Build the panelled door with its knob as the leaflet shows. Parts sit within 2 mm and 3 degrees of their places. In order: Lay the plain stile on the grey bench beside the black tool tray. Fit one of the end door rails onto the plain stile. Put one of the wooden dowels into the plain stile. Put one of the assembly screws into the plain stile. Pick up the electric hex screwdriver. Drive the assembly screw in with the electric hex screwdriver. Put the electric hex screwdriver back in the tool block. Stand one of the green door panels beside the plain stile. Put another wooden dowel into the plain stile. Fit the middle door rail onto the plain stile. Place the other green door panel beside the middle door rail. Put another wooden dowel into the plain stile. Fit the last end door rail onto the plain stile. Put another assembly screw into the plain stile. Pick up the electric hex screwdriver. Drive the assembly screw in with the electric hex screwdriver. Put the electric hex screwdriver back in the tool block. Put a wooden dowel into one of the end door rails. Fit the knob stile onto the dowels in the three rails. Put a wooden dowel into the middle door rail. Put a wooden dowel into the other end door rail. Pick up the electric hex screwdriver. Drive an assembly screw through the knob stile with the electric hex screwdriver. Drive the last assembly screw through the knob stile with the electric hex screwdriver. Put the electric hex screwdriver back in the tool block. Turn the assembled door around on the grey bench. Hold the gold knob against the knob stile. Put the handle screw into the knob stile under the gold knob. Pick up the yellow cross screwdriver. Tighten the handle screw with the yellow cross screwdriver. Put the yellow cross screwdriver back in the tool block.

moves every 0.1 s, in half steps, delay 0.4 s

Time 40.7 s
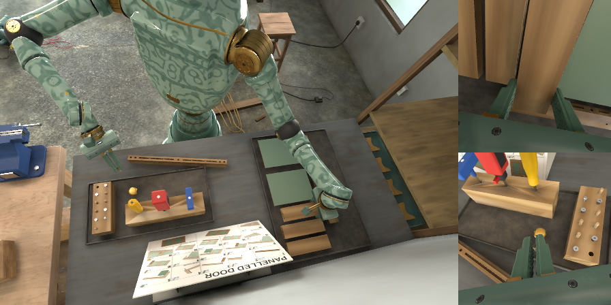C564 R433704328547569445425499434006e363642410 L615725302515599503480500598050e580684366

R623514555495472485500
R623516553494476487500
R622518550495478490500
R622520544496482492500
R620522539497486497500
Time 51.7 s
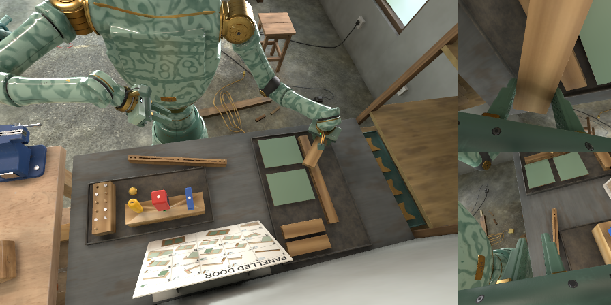C564 R474666359569571513519500402022e364631353 L627715372539592510418529550050e569691422

L382490456445490470500e409526546
L380494461440498477500e423518568
L377498469435506485500e441508587
L377502477434512495500e460498600
L378504484435518504500
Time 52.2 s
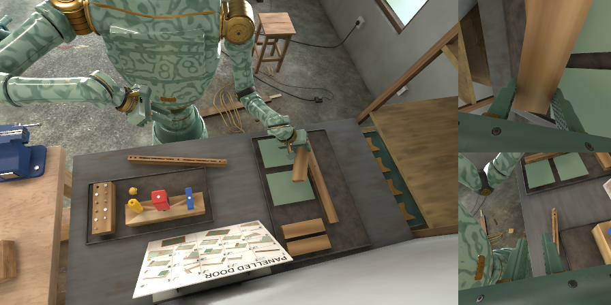C564 R474666359569571514519500402022e364631353 L599708355570571493429570511050e545702419

L382506492436524513500
L386508497438528520500
L390506503442532526500
L395504509449536530500
L399502515454540534500
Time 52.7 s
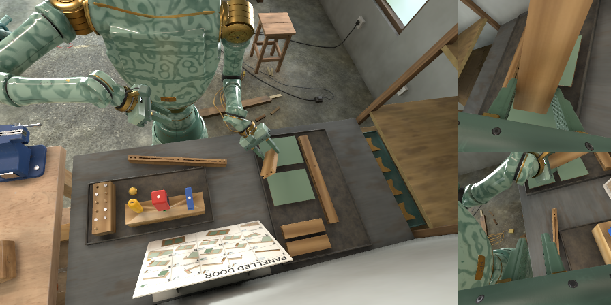C564 R474666359569571514519500402022e364631353 L567707348572549451433570473050e530703441

L404500519459542538500
L406498524464544542500
L412496526468546542500
L422498523474544537500
L450510503486530522500
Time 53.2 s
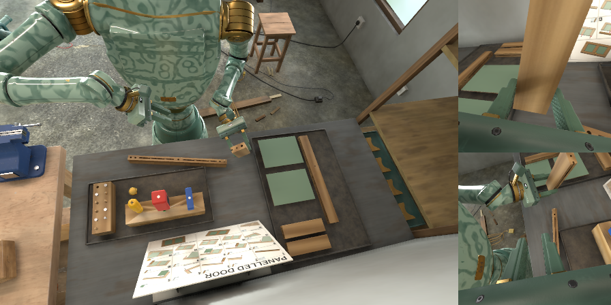C564 R474666359569571513519500402022e364631353 L538707350539530413410533471050e537693465

L480520484497514509500
L500518483
L502508494500502500500
hold
hold
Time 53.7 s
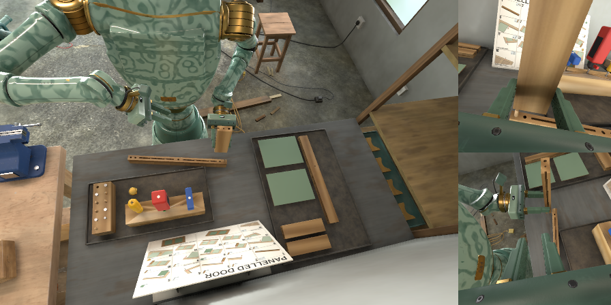C564 R474666359569571513519500402022e364631353 L519707353501515401400500499050e546685474

L505510493
L508520484501498498500
L509526480501498496500
L508526484
L506524489
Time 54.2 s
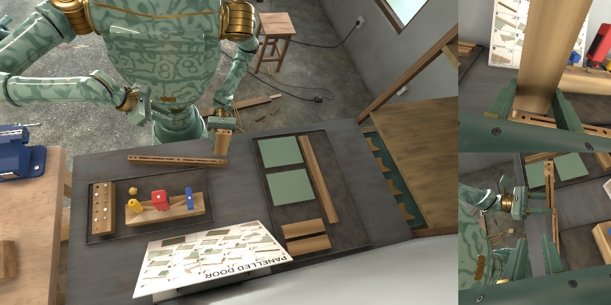C564 R474666359569571513519500402022e364631353 L519709352500515401400500500050e547686472

L504520495
L501510498
hold
hold
hold
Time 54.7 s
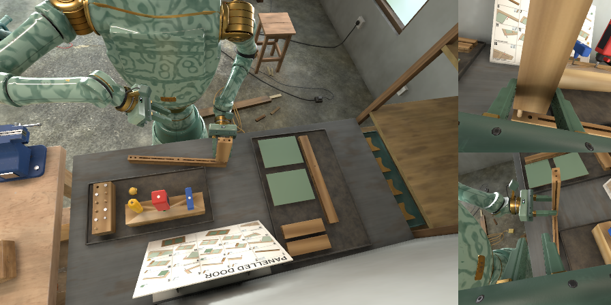C564 R474666359569571513519500402022e364631353 L521715348501516401400501499050e546689468

L499502502
L499506502
L499508502
L499510502
L499510502
L500512500
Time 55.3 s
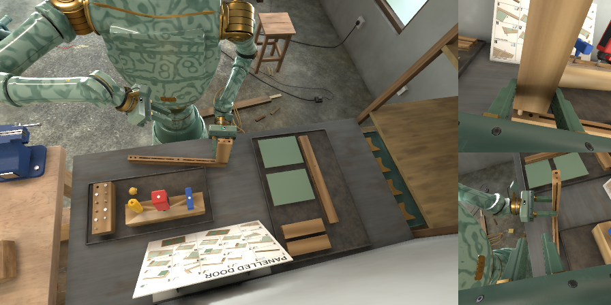C564 R474666359569571513519500402022e364631353 L521717348501516401400501499050e545690468

L500516500
L500518500
L500520500
L500522500
L500524500
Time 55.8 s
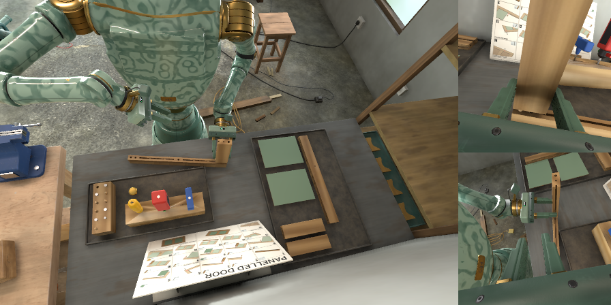C564 R474666359569571513519500402022e364631353 L521719348501515401400502499050e545690468

L500528500
L500530500
L500532500
L502534501
L501500498500500500500
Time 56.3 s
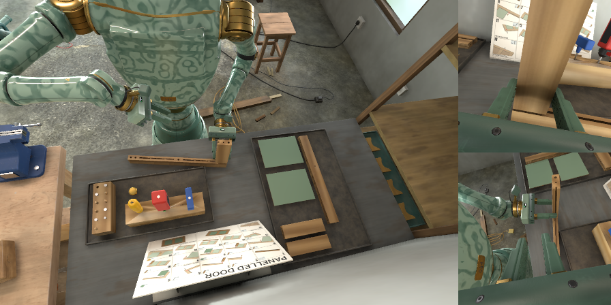C564 R474666359569571513519500402022e364631353 L521720348501514401400501499050e546690467

hold
hold
hold
hold
hold
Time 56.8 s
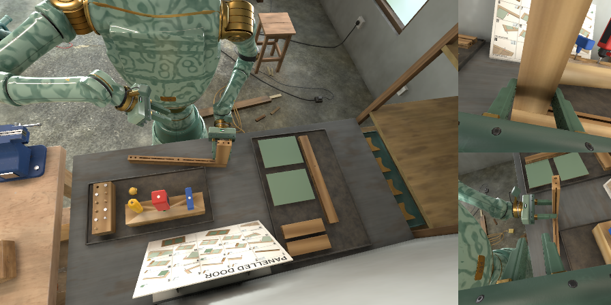C564 R474667359569571513519500402022e364631353 L521721348501513401400501499050e548691465

hold
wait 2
R486510485 L500474500501500504500
R469522463 L499450497501502515500
R449536439 L499436496499502533500
R435546421496502505500 L506438496500502547500e532488501
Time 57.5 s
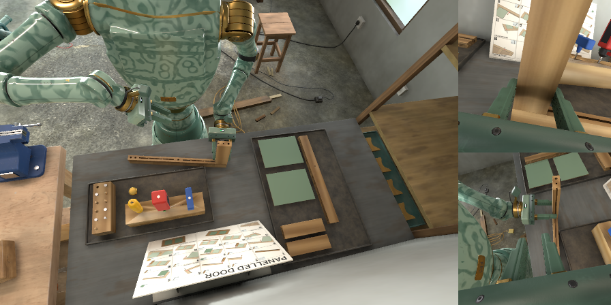C564 R474666359569571513519500402022e364631353 L521721348501513401400500499050e547691466

R429552409494502511500 L511448493499502555500e537488496
R426554403492502516500 L513460492499502555500e532488494
R425554401492504523500 L513470492499502555500
R424556403490504528500 L513478494501502556500
R424556403489504530500 L513484494502502554500
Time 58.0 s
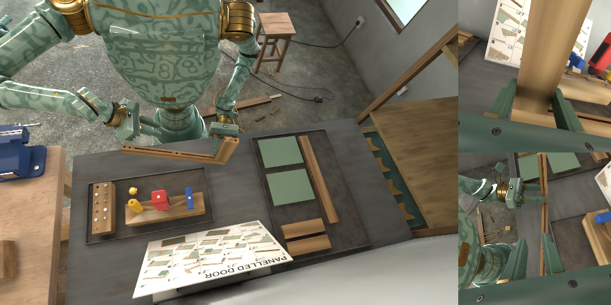C564 R465673347569572512518499402022e357634358 L522710347497514401402481501050e550689468

R425558401490506535500 L513488494502502554500
R423560402490506539500 L510492495502502554500
R421562406491504542500 L508496494502500554500
R422566408493504542500 L506500494502500554500
R423570413495504543500 L505502493504502554500
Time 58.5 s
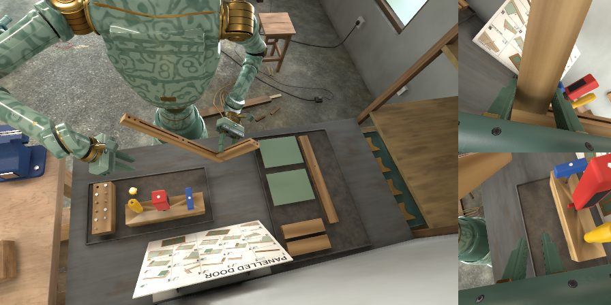C564 R445688321554584505516496401022e357633359 L525703345488511401423436502050e556686467

R428568421498504542500 L503504492504502554500
R436562435499502538500 L500506494503502552500
R454546456501500528500 L498504495503502546500
R472530473500500517500 L497502497502502537500
R488514487 L498500499501500520500
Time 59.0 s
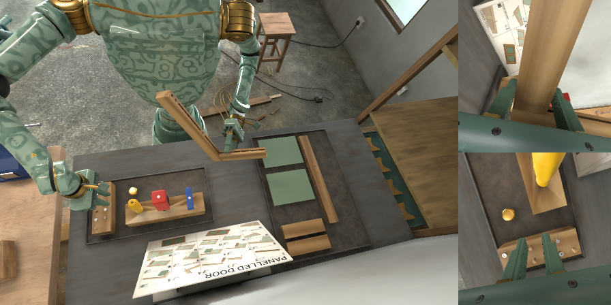C564 R424705297521598499514496401022e369632351 L527702343482506402463407501050e550688468

R497504497499500504500
L499498502500500500500
hold
L500498500
hold
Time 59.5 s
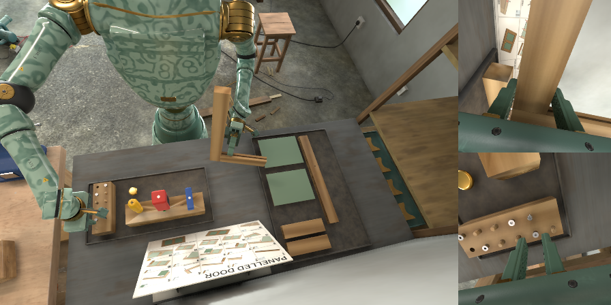C564 R413716286501600501514500401022e382636346 L527704342479501402499400499050e545690467

R500508500
R501524498
R501534498
R500532500
R501522503
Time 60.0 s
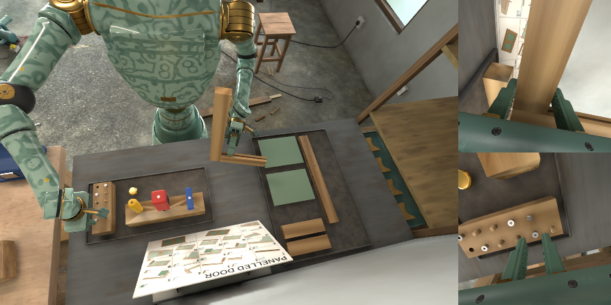C564 R414716286500600500514500401022e382636346 L527704342479501402499400499050e546690467

hold
L499498502499500502500
hold
R498500499500500500478
hold
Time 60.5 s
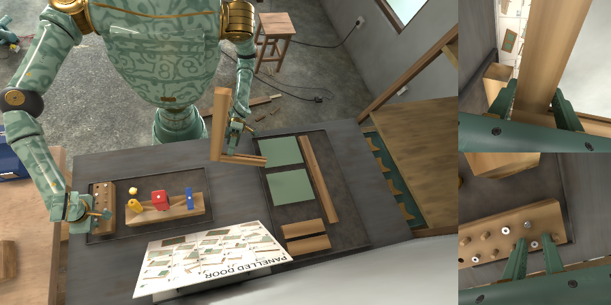C564 R414723286500600500514500401022e385641346 L527704342479501402499400499050e546690467

hold
hold
hold
hold
R499478502
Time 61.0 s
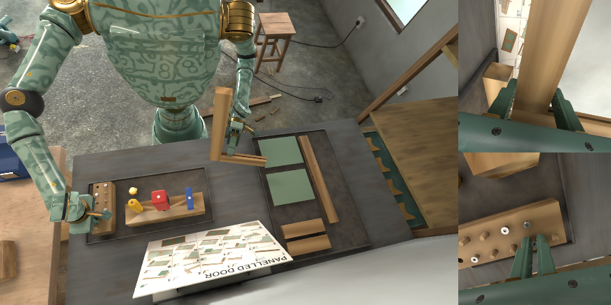C564 R414723286500600500514500401008e385641346 L527704342479501402499400499050e545690467

R499456502
R500436500
R502432505501502498500
R516430521508506490500
R535434540514508478500
R559436561524514462500
R580438578531518449500
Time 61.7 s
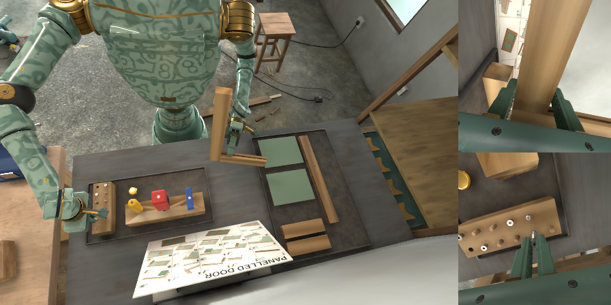C564 R414714286500600500514500401008e382636346 L527704342479501402499400499050e545690467

R597440584535520444500
R605444580537522443500
R609450575537524443500
R612456572537526443500
R611466570539526446500
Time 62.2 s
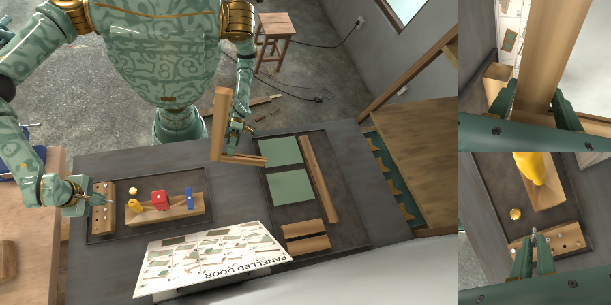C564 R428697300530594516505515401008e373630349 L527704342479501402499400499050e545690467

R608476566539528446500e492574523
R605490563540532448500
R599500561540534453500
R591514560543536456500
R582528557546538459500
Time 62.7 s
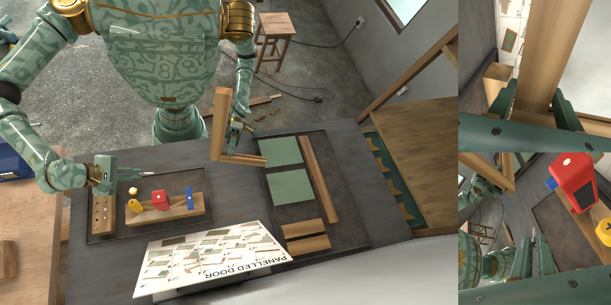C564 R456686319574561530498546411008e367642354 L527704342479501402499400499050e545690467

R573544558549540464500
R564556557549540471500
R550560550544538478500
R538560543540532484500
R523544530529522491500
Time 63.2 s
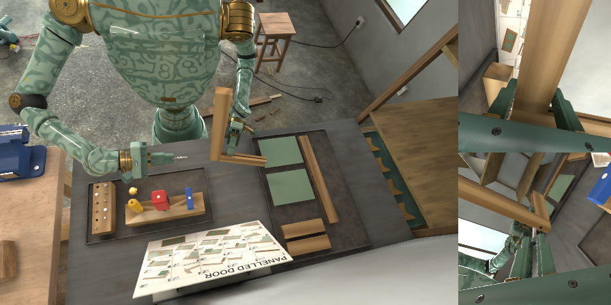C564 R480689334597517517498577436008e368666364 L527704342479501402499400499050e546691467

R513528517517512495500
R506514508507506498500
hold
hold
hold
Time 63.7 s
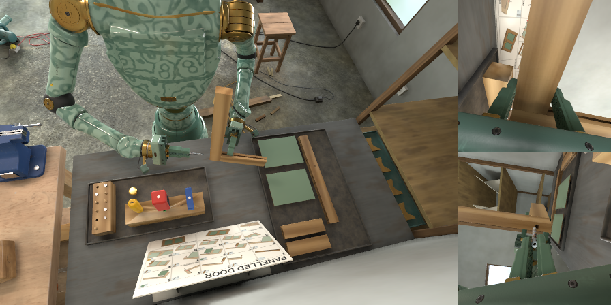C564 R491703345600500493498594466008e374688384 L527704342479501402499400499050e545691467

R513498500
R523498500
R526498499
R522498499
R517498500
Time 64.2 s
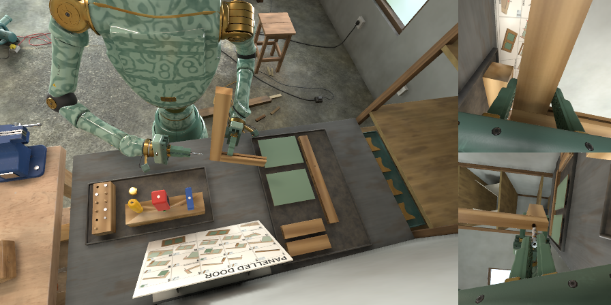C564 R491704345600500492497594467008e375689385 L527704342479501402499400499050e545691467

R515500499
R511500500
hold
hold
hold
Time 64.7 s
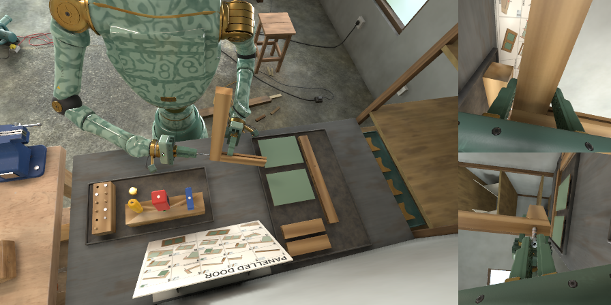C564 R497703345600500492498594467008e379690382 L527704342479501402499400499050e545691467

R513498500
R526498499
R530500498499502502500
R526500499
R522498499
R519498500
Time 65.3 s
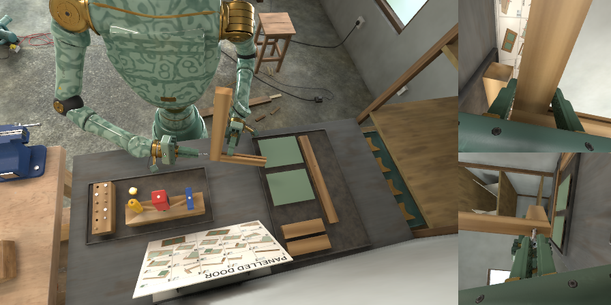C564 R499703345600500492498594467008e381690382 L527704342480501402499400499050e545691467

R511498500
R504498499
hold
hold
R502498501500500500516
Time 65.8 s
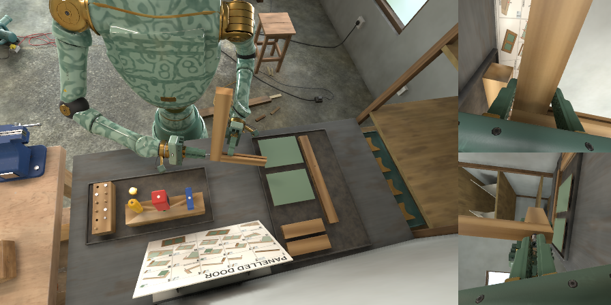C564 R505703344600501491497594467008e386691380 L527704342480501402499400499050e545691467

hold
hold
hold
hold
hold
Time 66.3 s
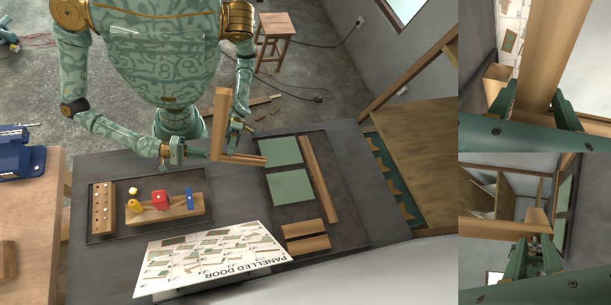C564 R506703344600501491496594467024e387690379 L527704342480501402499400499050e545691467

R482500502
R463498504501498498500
R449488507497492497500
R448472515491484495500
R458444521480470491500
R470416523471454487540
